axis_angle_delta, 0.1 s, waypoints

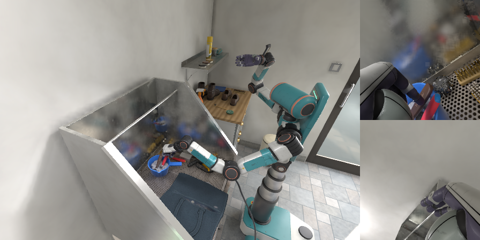R 370 -61 1549, 6 99 14, 100 -5 -7, 93, tips 15 -10 122, 21 103 119, 4 105 123, -13 105 119, -28 101 98. L 733 335 934, 18 1 -98, -97 -13 -18, 10, tips 15 -27 122, 15 -68 123, 7 -35 83, -9 -30 76, -18 -32 66. Camera 249 1097 1802, 38 -75 -54, -90 -44 -1

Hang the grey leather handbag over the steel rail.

right position: 0.0 0.0 0.0
left position: 0.0 -0.1 0.5; gripper: 1.1; thumb: 0.0 0.0 0.0; index: 0.0 0.0 0.0; middle: 0.0 -0.1 0.1; ring: 0.0 0.0 0.1; little: 0.0 0.0 0.3
